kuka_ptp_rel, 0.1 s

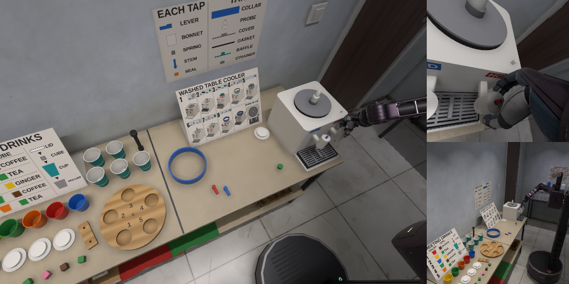R joints 96 50 -126 105 55 -63 107, 494 -249 206, -15 10 -98, 79 -59 -18, 43, tips 12 11 105, 21 67 105, 5 67 106, -8 34 51, -18 33 47. Torso joints 781. Base. Camera 232 517 988, 47 -24 -85, -42 -91 2

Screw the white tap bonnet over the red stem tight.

PTP_REL {A1 0.61, A2 1.50, A3 -0.88, A4 -0.66, A5 1.28, A6 6.41, A7 -12.87}
GRIP(42.8)
SET_thumb({thumb_x -0.1, thumb_y 1.0, thumb_z -0.1})
